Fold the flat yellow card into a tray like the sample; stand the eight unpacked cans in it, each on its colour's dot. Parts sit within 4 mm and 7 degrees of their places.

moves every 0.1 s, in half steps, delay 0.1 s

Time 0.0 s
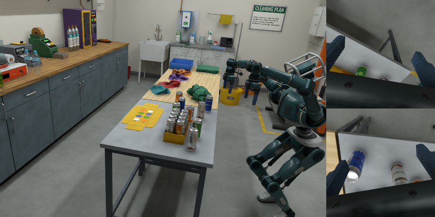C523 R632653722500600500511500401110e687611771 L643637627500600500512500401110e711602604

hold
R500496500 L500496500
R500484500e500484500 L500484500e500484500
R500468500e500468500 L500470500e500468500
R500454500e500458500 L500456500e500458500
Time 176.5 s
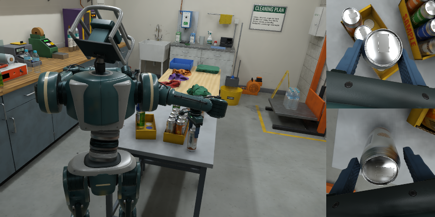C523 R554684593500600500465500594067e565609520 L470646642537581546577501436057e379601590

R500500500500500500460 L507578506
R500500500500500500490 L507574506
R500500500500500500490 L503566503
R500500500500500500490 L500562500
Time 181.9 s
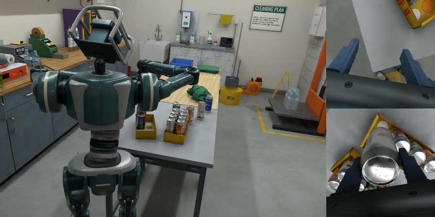C523 R472645624500600500423501564057e542593593 L426658620527590533577500436069e340603580

R507570506e506520498
R510578509e504520499
R507574508
R503566503
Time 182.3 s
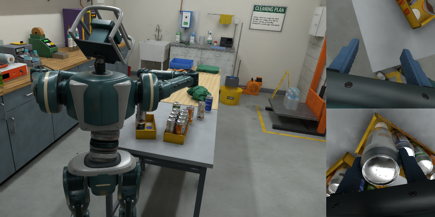C523 R473660626500600500423500564057e541598593 L426658620527590533577500436069e340603580

R500560500
R499560498
R499562498
R499560498
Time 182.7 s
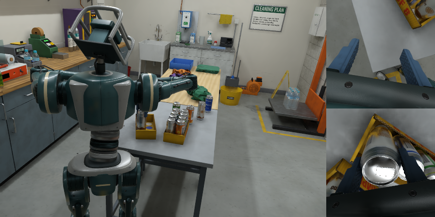C523 R473674626500600500423500564057e540603594 L426658620527590533577500436069e340603580

R499546498
R500530500500498500511
R500516500
R500506500
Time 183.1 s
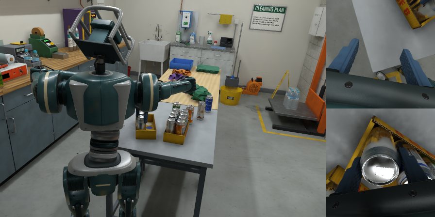C523 R473683626500600500423500564063e539607595 L426658620527590533577500436069e340603580

R500504500
hold
hold
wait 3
R500456500 L460500509e470490484
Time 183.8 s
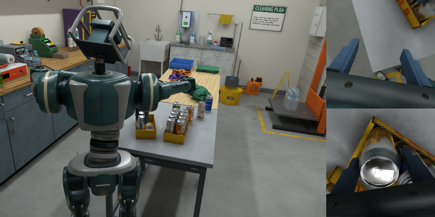C523 R473684626500600500423500563068e539608595 L426658620527590533577500436069e340603580

R500410500e511462494 L421500517
R497386499e514454492 L398498520
R497396499e508458493 L402500518
R502438499 L405502519
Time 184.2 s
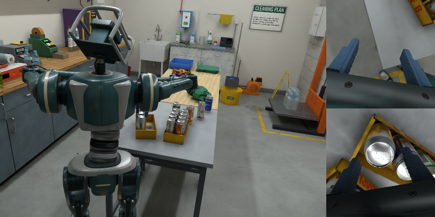C523 R473669626500600500423500563068e541602594 L413658623527590533577500436069e330601574

R502478499 L403500522
L402500523
R498500501 L407500520
L443500513
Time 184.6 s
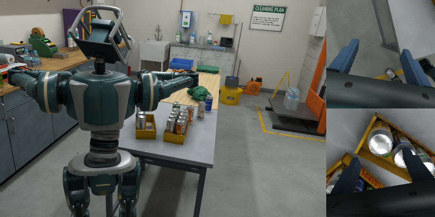C523 R473661626500600500423500563068e541598593 L393658626527590533577500436069e318602563

L481500505
hold
hold
hold
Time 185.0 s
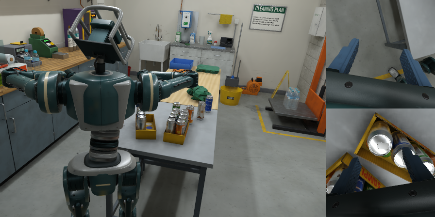C523 R473660626500600500423500563068e541598593 L385658628528590533577500436069e315602559

hold
hold
L502498499
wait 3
B499500501
B496498504
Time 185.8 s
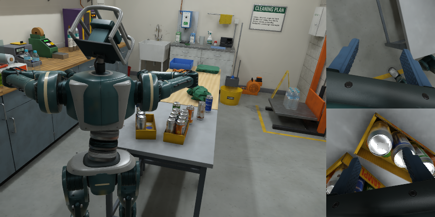C523 R473661626500600500423500563068e541598593 L385658628527590533577500436069e316602559

B491494508
B486491513
B481488518
B477485523
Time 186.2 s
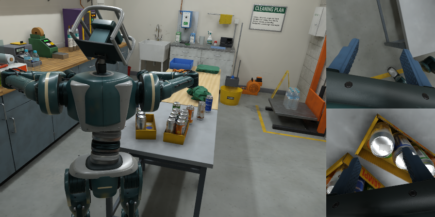C523 R473661624500600500421500562068e542598593 L385658624527590533578500438069e317602554

B473482527
R502500499 B469479531
B465476535
B461474539
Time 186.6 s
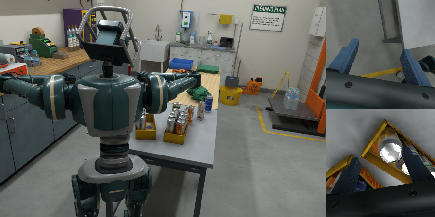C523 R474661617500600500417501556068e545598592 L386658611524590535583500444069e324602535

B457471542
B454469545
B451466548
L502500500 B449464552
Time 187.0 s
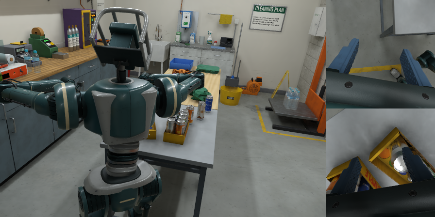C523 R477661607500600500411501545068e550598590 L390658589520590538589500455069e338602507

B446462554
B444461556
B441459558
B440458560
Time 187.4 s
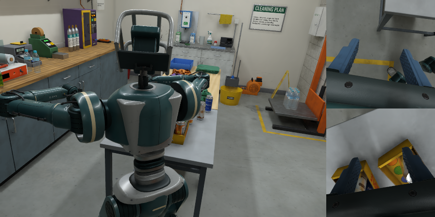C523 R482661594500600500405501530068e557598588 L399658563513590541595500469069e360602473

B439457562
B439456562
B439456562
B438456562
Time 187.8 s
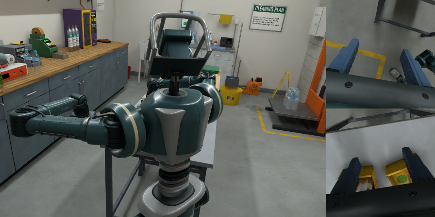C523 R490660580500600500401500513068e565598588 L415658535506590542599500487069e392602439

B437456563
B437456563
B439457562
B441458560
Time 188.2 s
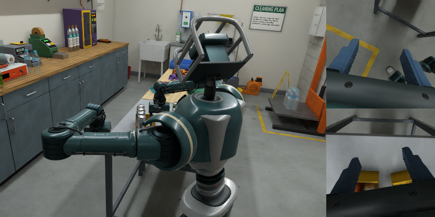C523 R501660567500600500400500494068e573598590 L435658509498590543600500505069e431602411

B442459559
B443460557
B445462555
B447463552
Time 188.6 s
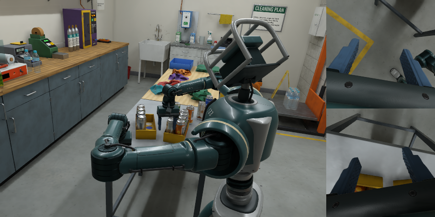C523 R513660558500600500403500477068e580598592 L459658489490590542597500523069e471602392

B450465549
B453467547
B457471544
B460473540
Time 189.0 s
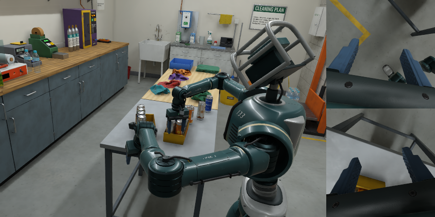C523 R525660552500600500407500463068e586598596 L481658476484590540593500537069e508602381

B464476536
B467478532
B471481528
B475484524
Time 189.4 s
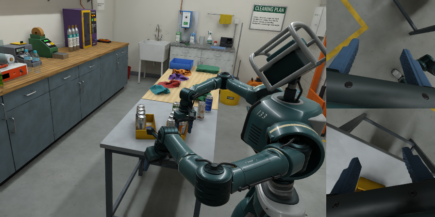C523 R534661548500600500412500453068e590598598 L499658468480590538588500547069e535602377

B480487520
B485490515
B490493510
B494496506
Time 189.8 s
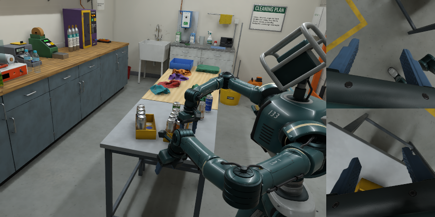C523 R539660547500600500415500448068e592598600 L509658464478590537585500552069e551602376

hold
hold
hold
B499499498
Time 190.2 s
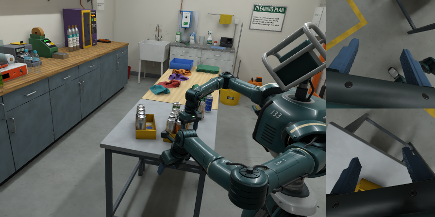C523 R540661546500600500415500447068e592598601 L511658464477590536585500553069e554602376

B497496491
B494491480
B491486468
B488481457
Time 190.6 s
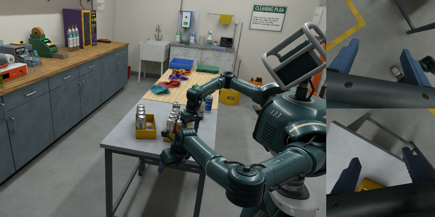C523 R543660550501600500414501449068e597598603 L511658468479590537586500551069e552602379

B486478447
B483475439
B481472431
B479469426
